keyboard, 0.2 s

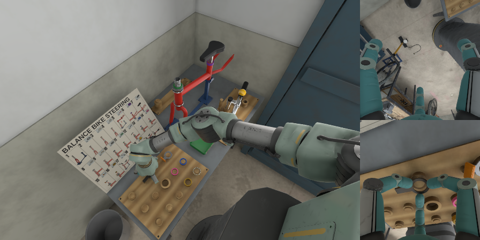R -167 862 285, 0 100 0, 100 0 10, 30, tips 0 -24 133, 20 11 132, -20 11 133. L -307 304 -158, 0 100 0, 57 0 82, 142, tips 0 82 147, 71 -41 147, -71 -41 147. Base. Camera 897, -3 82 57, 100 3 0

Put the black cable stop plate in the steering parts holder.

R> a1 f6 x15
